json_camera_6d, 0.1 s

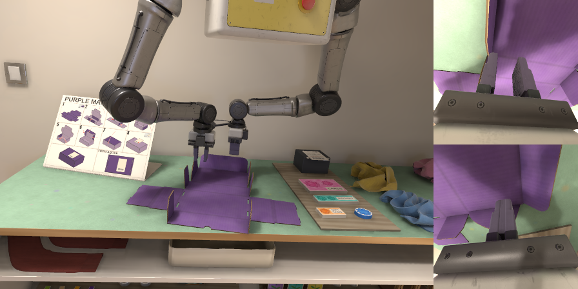R 71 28 1183, -7 95 29, 11 -28 95, 0. L -61 48 1126, -7 95 29, 99 10 -8, 26. Base. Camera 466, 7 -95 -29
{"right": {"position": [0.071, 0.028, 1.183], "rotation": [-0.991, -0.099, 0.089, 0.113, -0.280, 0.953], "gripper": 0.000}, "left": {"position": [-0.061, 0.048, 1.126], "rotation": [0.109, -0.282, 0.953, 0.991, 0.100, -0.084], "gripper": 0.026}, "base": [0.000, 0.000, 0.000]}

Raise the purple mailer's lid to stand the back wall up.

{"right": {"position": [0.066, 0.055, 1.126], "rotation": [-0.991, -0.098, 0.090, 0.114, -0.281, 0.953], "gripper": 0.000}, "left": {"position": [-0.085, 0.067, 1.135], "rotation": [0.108, -0.282, 0.953, 0.992, 0.100, -0.082], "gripper": 0.028}, "base": [0.000, 0.000, 0.000]}
